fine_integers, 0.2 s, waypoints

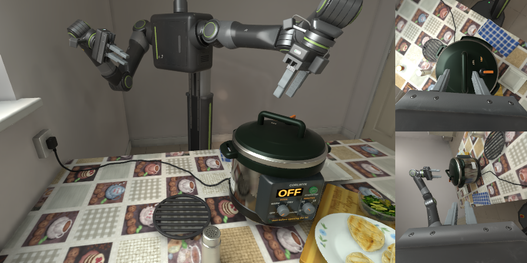R 486 99 1187, -24 87 -43, 13 -41 -90, 15. L 392 654 1132, 2 -38 -93, -96 26 -13, 50. Camera 995 812 1281, -73 -54 -42, -60 80 0
48565,9885,118738,-19992,-2881,1531,1534,39247,65355,113192,17248,-23221,4780,4995

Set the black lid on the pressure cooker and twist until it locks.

48568,9891,118746,-19983,-2896,1537,1534,39196,65266,114192,17226,-23213,4793,4995
